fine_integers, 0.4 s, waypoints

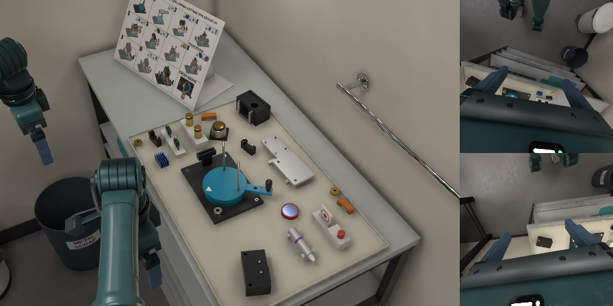R 371 -189 1168, 0 0 -100, 0 100 0, 110. L 313 162 1194, 0 0 -100, 0 100 0, 110. Base. Camera 237 -679 1935, 38 58 -72, 83 -55 0
37118,-18891,116763,-2,31415,6,11000,31314,16239,119385,-31,31410,-29,11000,0,0,0

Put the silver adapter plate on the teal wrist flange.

37118,-18891,116763,-2,31415,6,11000,31314,16239,119385,-31,31410,-29,11000,430,162,-148
